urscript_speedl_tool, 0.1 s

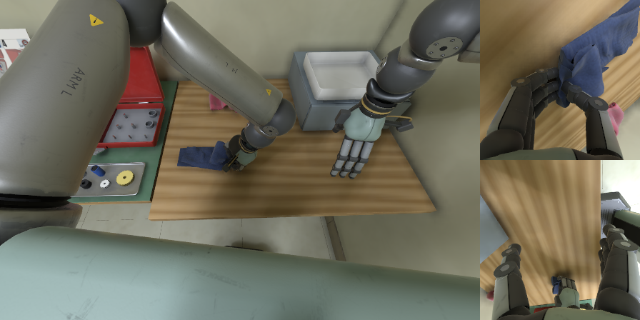R 273 422 297, -1 100 1, -14 1 -99, 126, tips 0 -76 145, 23 74 147, 0 73 147, -23 74 147. L -27 557 354, -32 91 26, -69 -41 59, 1, tips 0 10 144, 23 -10 147, 0 -8 145, -23 -9 147. Base. Camera 585, 0 85 53, 100 0 0

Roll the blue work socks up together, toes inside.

speedl(in_tool([-0.012, -0.001, -0.003, 0.00, 0.00, 0.00]), a=5) # right
rq_move(0) # right
set_thumb([0.000, 0.000, 0.000]) # right
set_index([0.000, 0.000, 0.000]) # right
set_middle([0.000, 0.000, 0.000]) # right
set_ring([0.000, 0.000, 0.000]) # right
speedl(in_tool([0.038, 0.073, -0.093, 0.98, -0.02, -0.18]), a=5) # left
rq_move(255) # left
set_thumb([0.000, 0.000, 0.000]) # left
set_index([0.000, 0.000, 0.000]) # left
set_middle([0.000, 0.000, 0.000]) # left
set_ring([0.000, 0.000, 0.000]) # left
set_base([0.000, 0.000, 0.00])
